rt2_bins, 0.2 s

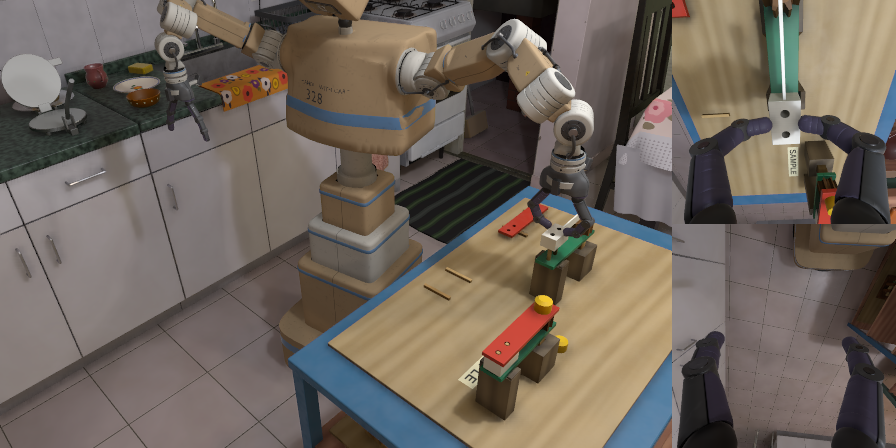R 370 -311 1016, 0 0 -100, 0 100 0, 126, tips 0 -74 146, 0 74 147. L 288 691 977, -2 2 -100, 18 98 1, 25, tips 0 22 131, 0 -19 131. Base. Camera 1279 913 1630, -66 -52 -55, -59 81 -6

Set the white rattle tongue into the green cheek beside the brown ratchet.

0 128 128 128 128 128 128 0 128 128 128 128 128 128 128 128 120 128 128 128 234 128 128 128 128 128 128 128 128 128
